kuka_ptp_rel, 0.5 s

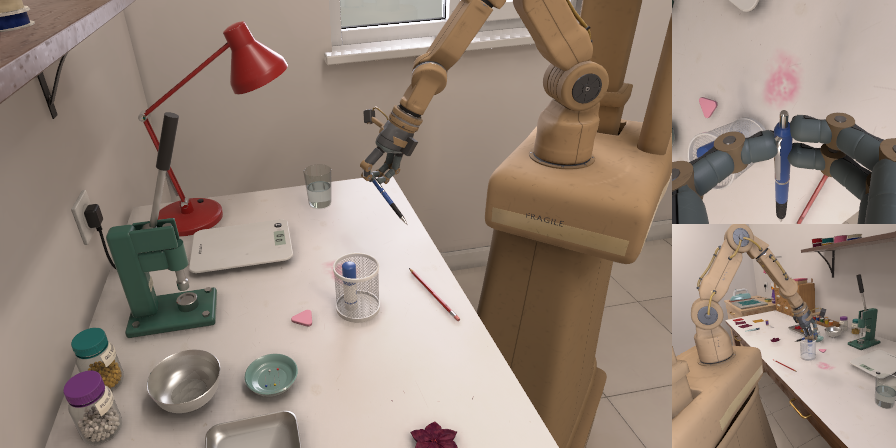R joints 49 26 119 -2 7 139, 311 -285 181, 32 -36 -88, -92 9 -37, 4, tips 0 -10 107, 10 9 108, -10 8 109. Torso joints 483. Camera 1070 206 631, -68 -52 -51, -58 81 -6

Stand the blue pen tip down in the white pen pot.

PTP_REL {A1 -7.99, A2 -1.84, A3 6.18, A4 -2.90, A5 -21.96, A6 -7.34}
GRIP(0.0)
